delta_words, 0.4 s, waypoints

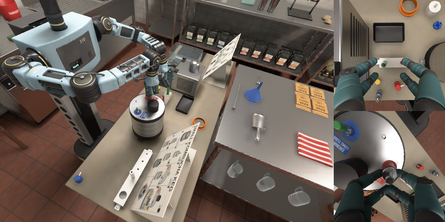R -41 662 661, -1 100 0, -35 -1 93, 21, tips 19 -18 129, 19 19 130, -19 5 125, -19 -5 126. L 58 729 845, 31 94 -15, -43 0 -90, 50, tips 19 33 131, 19 -32 131, -19 -32 131, -19 32 131. Base. Camera 1682, 5 78 63, 100 -7 0

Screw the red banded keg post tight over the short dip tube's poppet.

R left 3 near 20 tipnear 1 cw 61 close 15t500523490i500464480m500480487r500521487 L right 0 tipaway 0t500500500i500500500m500500500r500500500 B500500500
